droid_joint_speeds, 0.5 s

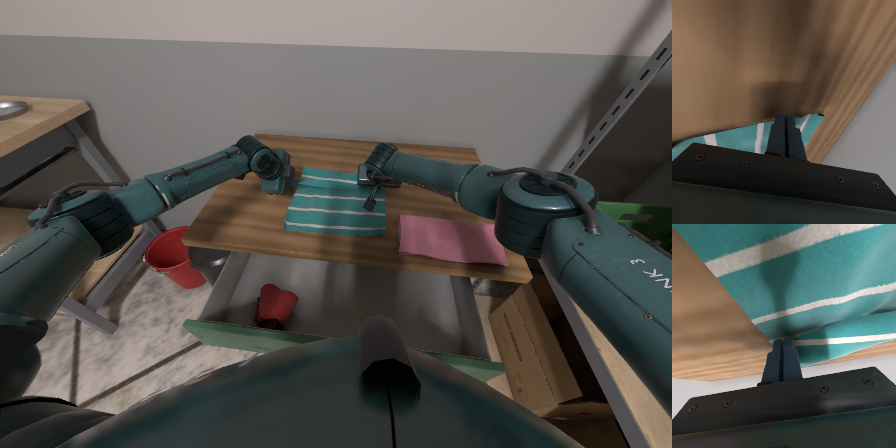R joints 80 -3 -107 39 -119 48 -120, 707 -22 827, 62 -2 -78, -1 100 -2, 2. L joints 64 35 -72 67 58 -50 -57, 676 231 826, 56 -14 -81, 82 1 57, 2. Torso joints 366. Base. Camera 108 12 1294, 67 10 -73, 15 -99 0

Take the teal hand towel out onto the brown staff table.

[0.00, -0.01, 0.00, -0.02, 0.00, 0.00, -0.01, 0.65, 0.00, 0.00, 0.00, 0.00, 0.00, 0.00, 0.00, 0.66, 0.000, 0.000, 0.000, 0.000]
